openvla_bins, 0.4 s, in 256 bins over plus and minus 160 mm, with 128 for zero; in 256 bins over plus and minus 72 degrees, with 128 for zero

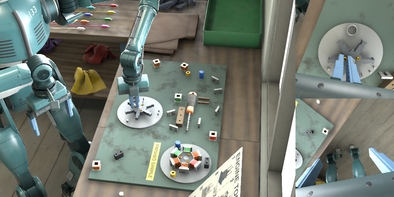R -289 70 1505, 5 74 67, -76 47 -46, 110. L -48 21 1838, 5 74 67, 99 -12 6, 8. Base. Camera 1301, -5 -74 -67

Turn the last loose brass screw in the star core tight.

128 128 128 128 128 128 255 128 128 128 129 140 139 0 128 128 128
